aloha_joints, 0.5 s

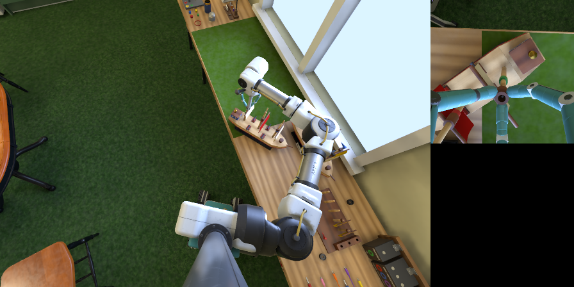R joints 86 20 -91 80 86 -89 58, 653 -49 246, -1 -3 -100, 100 5 -2, 14, tips 0 -14 199, 11 6 199, -12 7 199. Torso joints 478. Base. Camera 34 6 1197, 35 8 -93, 21 -98 0
[1.496, 0.341, -1.582, 1.399, 1.500, -1.552, 1.014, 0.08, 0.000, -0.014, 0.199, 0.011, 0.006, 0.199, -0.012, 0.007, 0.199, 0.478, 0.000, 0.000, 0.000]

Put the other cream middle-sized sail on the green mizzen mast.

[1.439, 0.331, -1.601, 1.378, 1.454, -1.504, 1.008, 0.00, 0.000, -0.010, 0.198, 0.005, 0.004, 0.197, -0.006, 0.003, 0.197, 0.478, 0.000, 0.000, 0.000]
